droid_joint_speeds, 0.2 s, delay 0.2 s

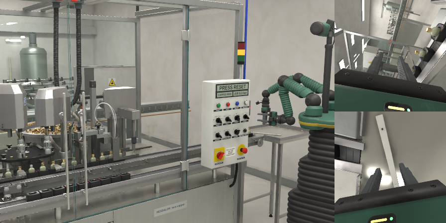R joints 18 60 26 70 -27 56 1, 610 -229 1076, 0 0 -100, 19 -98 0, 49. L joints -22 60 5 139 26 -109 -86, 519 91 1178, 100 0 0, 0 0 -100, 40. Torso joints 858. Base. Camera -796 2961 1693, 61 -77 -15, -78 -62 0

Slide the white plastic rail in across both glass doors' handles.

[-0.07, 0.34, -0.11, -0.11, -0.05, -0.25, 0.01, 0.55, 0.00, 0.00, 0.00, 0.01, 0.01, -0.02, 0.01, 0.64, 0.001, 0.000, 0.000, 0.00]
